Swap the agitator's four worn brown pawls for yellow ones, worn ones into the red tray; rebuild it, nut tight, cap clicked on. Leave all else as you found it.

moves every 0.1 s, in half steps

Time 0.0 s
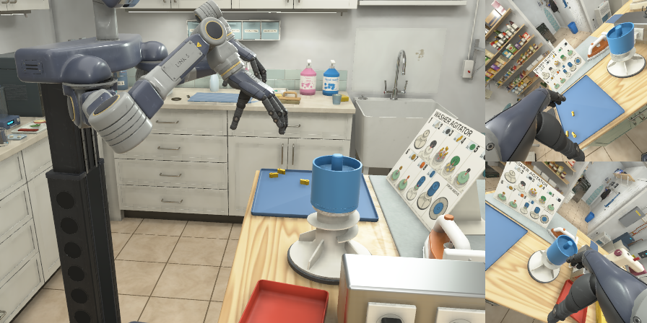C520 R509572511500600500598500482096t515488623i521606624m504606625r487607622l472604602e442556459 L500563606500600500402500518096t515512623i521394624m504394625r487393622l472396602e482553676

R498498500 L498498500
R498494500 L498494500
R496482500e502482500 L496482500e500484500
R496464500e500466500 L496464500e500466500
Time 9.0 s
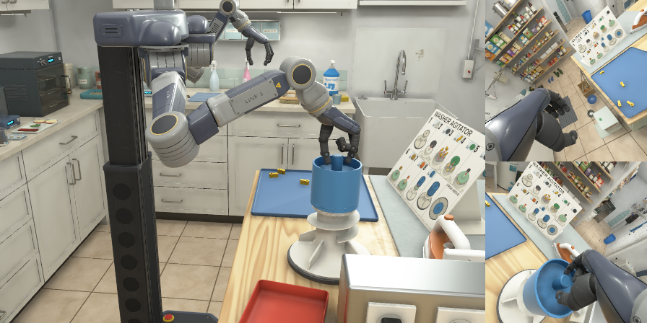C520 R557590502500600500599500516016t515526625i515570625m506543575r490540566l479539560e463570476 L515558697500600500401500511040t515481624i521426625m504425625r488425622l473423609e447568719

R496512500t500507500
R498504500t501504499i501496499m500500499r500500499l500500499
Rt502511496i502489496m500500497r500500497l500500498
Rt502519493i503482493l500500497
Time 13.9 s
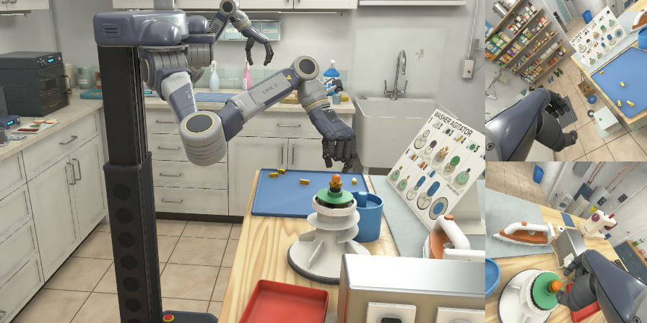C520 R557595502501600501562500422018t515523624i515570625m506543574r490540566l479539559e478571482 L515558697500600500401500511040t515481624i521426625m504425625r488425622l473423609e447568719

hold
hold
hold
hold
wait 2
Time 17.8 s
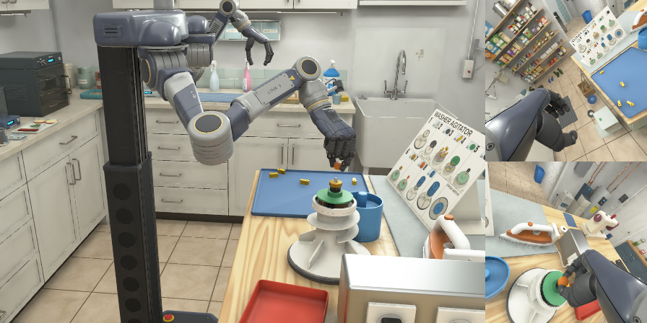C520 R559596510500600500562500422005t515533624i516560625m507545563r490543555l478542550e483571484 L515558697500600500401500510040t515481624i521426625m504425625r488425622l473423609e447568719

R526542593t503522491i506471487e560512546
R528556601t503523491i504474489e560516554
R528564603i504476490e559522562
R528566601t503522492i504477490e555522566
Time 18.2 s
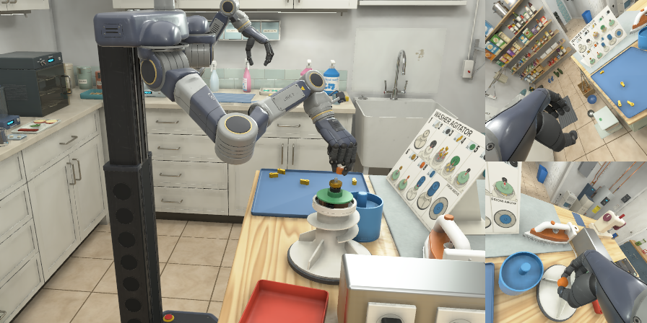C520 R566609533500600500562500422005t514532624i519560626m507545563r490543555l478542550e496575495 L515558697500600500401500511040t515481624i521426625m504425625r488425622l473423609e447569719

R528564601e551520572
R528564601t505521493e547518578
R526568599t506520493i500477490e543516580
R526572597t507520493
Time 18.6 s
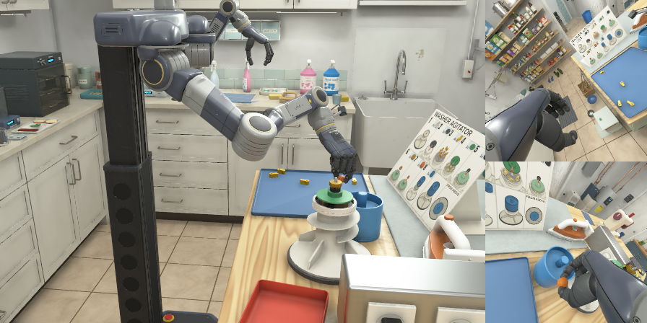C520 R572624555500600500562500422006t514531624i518559626m507545563r490543555l478542550e506579512 L515558697500600500401500511040t515481624i521426625m504425625r488425622l473423609e447569719

R526580587i500478491
R521588575
R514590555e509518566
R509588534e502518552
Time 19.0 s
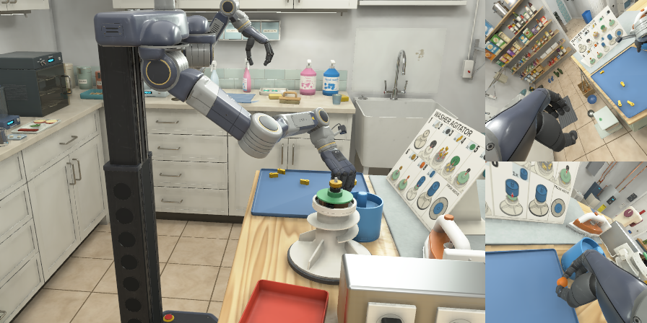C520 R577644571499600500562500422006t519531624i516559626m507545563r490543555l478542550e511584530 L515558697500600500401500511040t515481624i521426625m504425625r488425622l473423609e447568719

R505570514e497516532
R498550502t500516495i503484494
R498530496t500505499i501494499
R498520496t500499500i500501500
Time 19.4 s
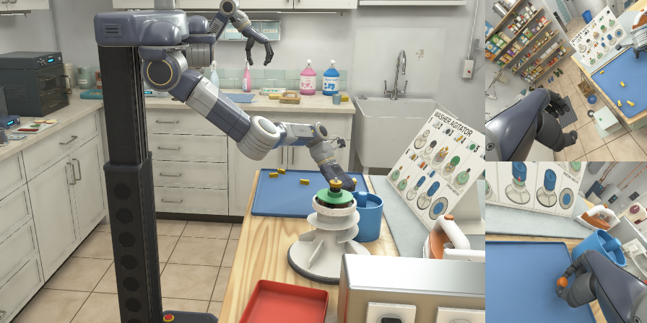C520 R577654572500600500562500422007t518530624i516560626m507545563r490543555l478542550e510587534 L515558697500600500401500511040t515481624i521426625m504425625r488425622l473423609e447568719

R498512498t500498500i499502500
R498508498t500497499i499503499
Rt500497500i499504500
Rt499494500i500510500m500499505r500498504l500498504
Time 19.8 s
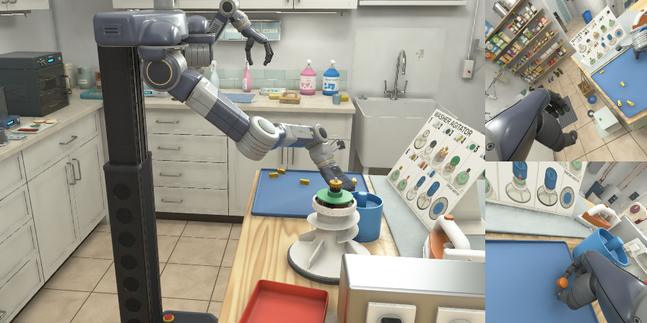C520 R577655572500600500562500422011t518527624i515562625m507545563r490543556l478542550e509587535 L515558697500600500401500510040t515481624i521426625m504425625r488425622l473423609e447568719

Rt498495500i500511500m500499504l500499503
Rt497496500i500512500m500499508r500498507l501498506
R498500498t496495501i499510501l501499502
R496484498t496497501i499505501m500500507r500499506l501499506
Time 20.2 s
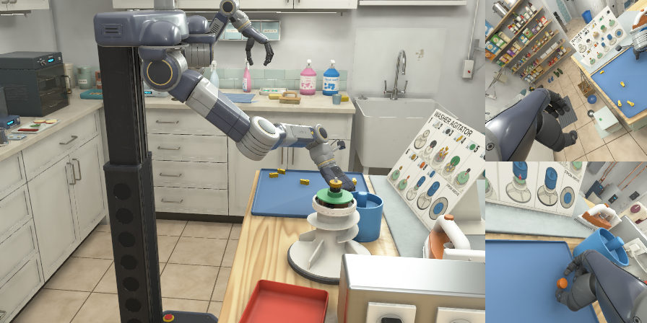C520 R577655572500600500562500422019t516524624i515572625m507543571r490541563l479540556e509587535 L515558697500600500401500511040t515481624i521426625m504425625r488425622l473423609e447568719

R496460496t498506499i500495499m500500503r500500503l500500503
R498422496t501517496i502483496m500500499r500500499l501500500
R498396498t503522494i503478494m500500497e519464481
R498392498t500497501i499503501m499500501r500500501l500500501e521458483
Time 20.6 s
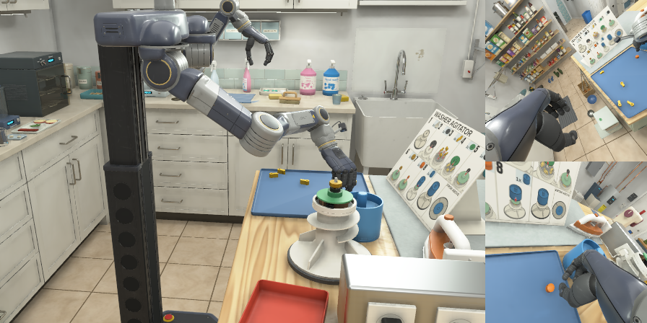C520 R578637572501600500562500422000t516540620i517555621m507543571r490540563l479539557e511583531 L515558697500600500401500511040t515481624i521426625m504425625r488425622l473423609e447568719

R498404498t499487503l500500502e520464489
R498430498i498513504m500500502e514474495
R498456498m500500501r500500501l500500501e510482500
R496480498
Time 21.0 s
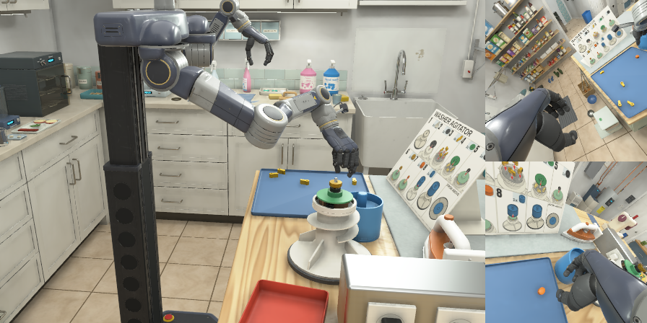C520 R577624572500600500562500422016t515525624i515569625m506543574r490540566l479539559e514577529 L515558697500600500401500511040t515481624i521426625m504425625r488425622l473423609e447568719

hold
R498498498
hold
Ri500501500
Rt500496501i500506501m500500504
Rt500486502i502517502m499504521
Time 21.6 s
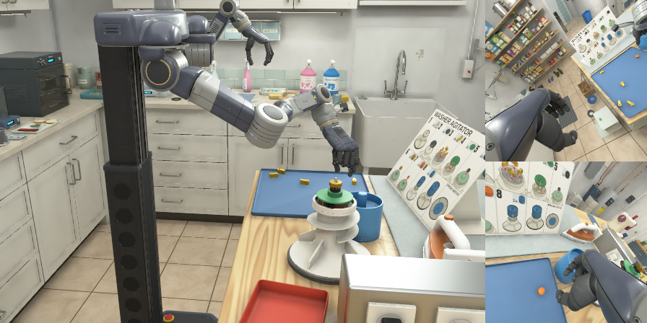C520 R577624572500600500562500422020t515522625i515572626m506543576r490540566l479539559e514577529 L515558697500600500401500511040t515481624i521426625m504425625r488425622l473423609e447568719

Rt500475501i504527501m498525542
Rt501472499i505526499m499549546
Rt501479498i506517498m501557530
Rt500486497i505511497m502541510
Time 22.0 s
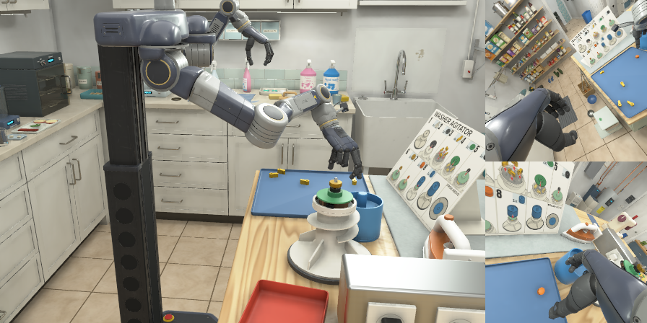C520 R577624572500600500562500422090t515493624i521601626m505594626r490540566l479539559e514577529 L515558697500600500401500511040t515481624i521426625m504425625r488425622l473423609e447568719

Rt500493498m502521500
hold
hold
hold
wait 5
